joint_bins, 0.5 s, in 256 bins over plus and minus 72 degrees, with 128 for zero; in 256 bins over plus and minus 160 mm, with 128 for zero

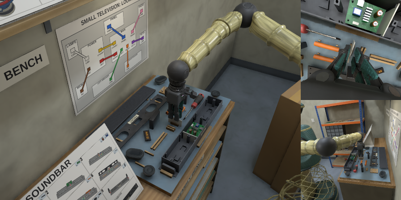R joints 109 48 68 111 99 78 -99, 696 -195 79, 0 0 -100, 36 93 0, 15. Torso joints 570. Base. Camera 631 727 897, 15 -77 -62, -98 -18 -1

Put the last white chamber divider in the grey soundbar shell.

127 128 127 128 127 127 128 0 128 128 128 128
